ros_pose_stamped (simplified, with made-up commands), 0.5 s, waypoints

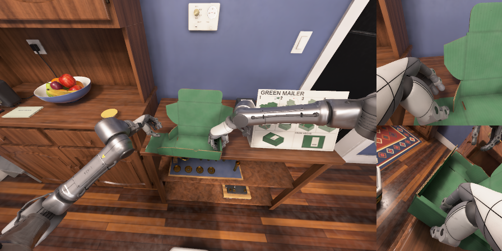R 612 -116 826, -1 -16 -99, 2 99 -16, 9, tips 16 36 134, 24 61 136, 6 61 133, -11 62 130. L 624 187 911, 23 -54 -81, -97 -15 -17, 32, tips 15 -27 134, 25 -75 136, 7 -75 135, -12 -75 131. Base. Camera 166 7 1365, 74 5 -67, 7 -100 0
right_pose: {position: {x: 0.6120, y: -0.1164, z: 0.8264}, orientation: {x: -0.011, y: -0.997, z: 0.082, w: 0.002}}
right_gripper: {position: 0.0086}
right_thumb: {thumb_x: 0.0162, thumb_y: 0.0360, thumb_z: 0.1335}
right_index: {index_x: 0.0237, index_y: 0.0607, index_z: 0.1356}
right_middle: {middle_x: 0.0055, middle_y: 0.0609, middle_z: 0.1333}
right_ring: {ring_x: -0.0108, ring_y: 0.0623, ring_z: 0.1300}
left_pose: {position: {x: 0.6238, y: 0.1867, z: 0.9113}, orientation: {x: 0.706, y: -0.637, z: 0.279, w: 0.132}}
left_gripper: {position: 0.0322}
left_thumb: {thumb_x: 0.0147, thumb_y: -0.0266, thumb_z: 0.1339}
left_index: {index_x: 0.0247, index_y: -0.0749, index_z: 0.1356}
left_middle: {middle_x: 0.0068, middle_y: -0.0752, middle_z: 0.1351}
left_ring: {ring_x: -0.0116, ring_y: -0.0754, ring_z: 0.1313}
base: {forward: 0.0000, left: 0.0000, turn_left: 0.000}

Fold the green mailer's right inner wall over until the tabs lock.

right_pose: {position: {x: 0.6113, y: -0.1097, z: 0.8292}, orientation: {x: 0.006, y: -0.992, z: 0.122, w: 0.000}}
right_gripper: {position: 0.0229}
right_thumb: {thumb_x: 0.0153, thumb_y: 0.0300, thumb_z: 0.1341}
right_index: {index_x: 0.0243, index_y: 0.0703, index_z: 0.1345}
right_middle: {middle_x: 0.0065, middle_y: 0.0716, middle_z: 0.1347}
right_ring: {ring_x: -0.0108, ring_y: 0.0719, ring_z: 0.1309}
left_pose: {position: {x: 0.6301, y: 0.2100, z: 0.9012}, orientation: {x: 0.710, y: -0.630, z: 0.275, w: 0.150}}
left_gripper: {position: 0.0315}
left_thumb: {thumb_x: 0.0148, thumb_y: -0.0267, thumb_z: 0.1339}
left_index: {index_x: 0.0251, index_y: -0.0741, index_z: 0.1349}
base: {forward: -0.0001, left: 0.0000, turn_left: 0.000}
